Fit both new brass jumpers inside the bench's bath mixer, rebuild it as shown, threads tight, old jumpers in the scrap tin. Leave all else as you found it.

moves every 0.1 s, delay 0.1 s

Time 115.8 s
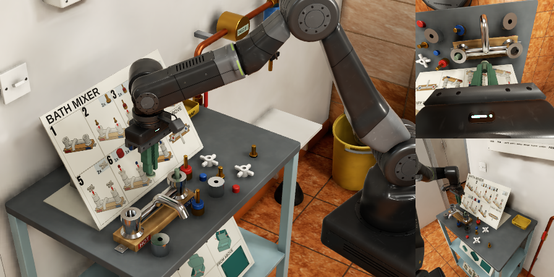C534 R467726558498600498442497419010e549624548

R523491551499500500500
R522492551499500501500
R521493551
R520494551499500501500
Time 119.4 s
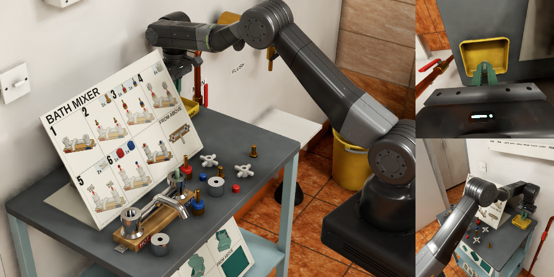C534 R475751673497600494442494419010e535660611

R501510500
hold
hold
R501499499
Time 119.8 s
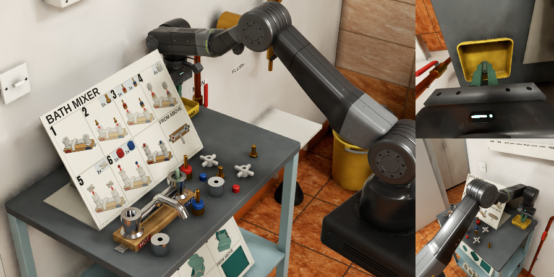C534 R475755673497600495442494419010e534662612

hold
R501499499500500501516
hold
R501499500500500500500
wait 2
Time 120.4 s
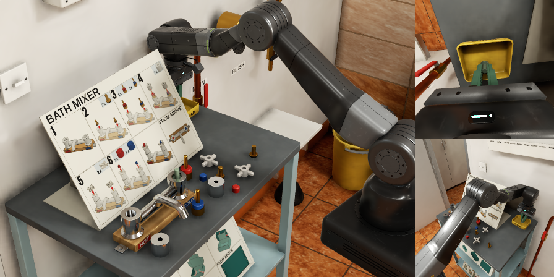C534 R475755673496600494442493419014e535662612

hold
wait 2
R501492500
R501485499
R503478498
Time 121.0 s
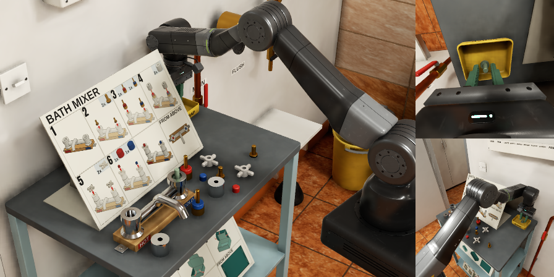C534 R475754673496600494442493419026e535661612

R508476495500500500504
R519476488
R530480479
R535485470
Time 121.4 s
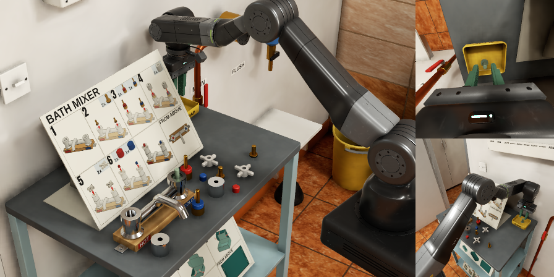C534 R479745671496600495442493419030e539653609

R535490463
R531493457
R526495454
R522497452
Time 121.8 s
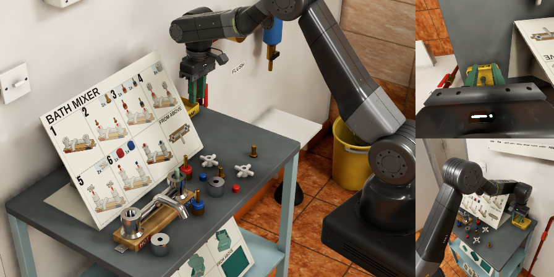C534 R493740655496600495442493419030e550635598

R520498451
R518499450500500499500
R515501449501500498500
R512502449
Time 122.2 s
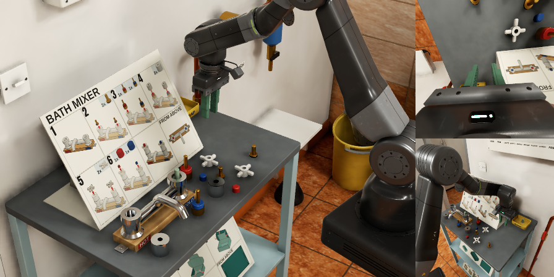C534 R502739634496600495442494419030e557624585

R511504448501500499500
R510506448502500499500
R508508449502500498500
R507510453
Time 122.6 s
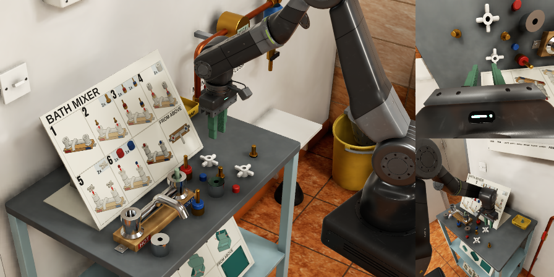C534 R506741611498600498442497419030e561618573

R506513460501500499500
R504513473
R502511486
R501506495
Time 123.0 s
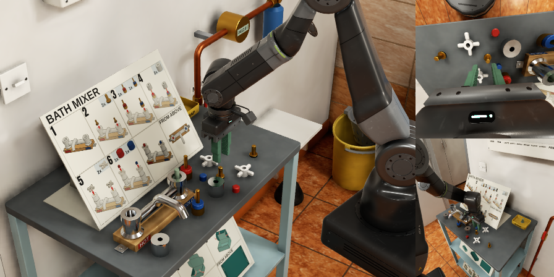C534 R508747594500600500442500419030e561618565

R501502499
R501500500500500500500
hold
hold
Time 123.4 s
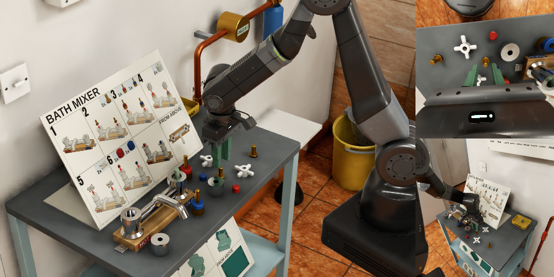C534 R508749593500600500442500419030e559618565

R501508499
R500516499
R500518499
R501514499
R501508500
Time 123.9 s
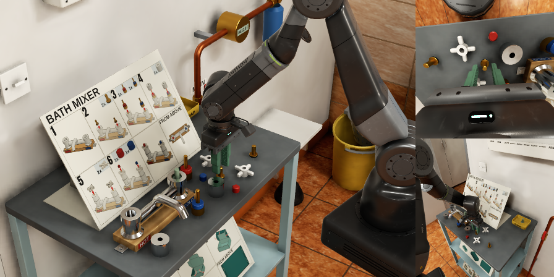C534 R508754592500600500442500419030e555621565

hold
hold
R501499500500500500470
hold
hold
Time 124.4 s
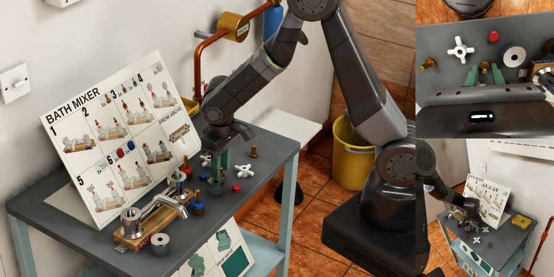C534 R508756592501600500442500419030e553622566

hold
hold
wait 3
R501492499
R500483498
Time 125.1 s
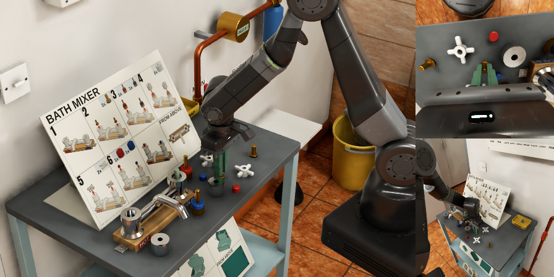C534 R508757592501600500442500419010e553622566

R496470494
R491461488
R484459480
R477463472
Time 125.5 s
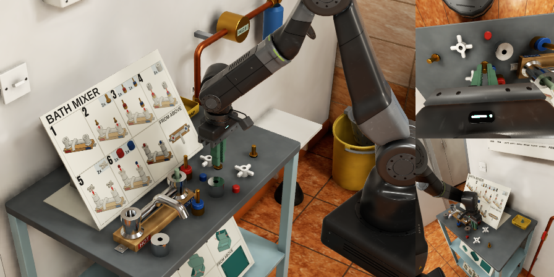C534 R506745590500600500442500419010e561617563

R471470466
R468475464
R467480462
R466484461
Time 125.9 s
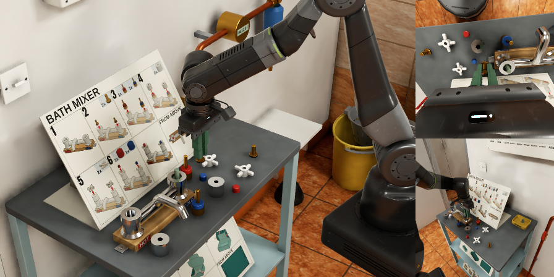C534 R493731576501600501442501419010e563616556

R466488460
R466492460
R465495459
R465498459
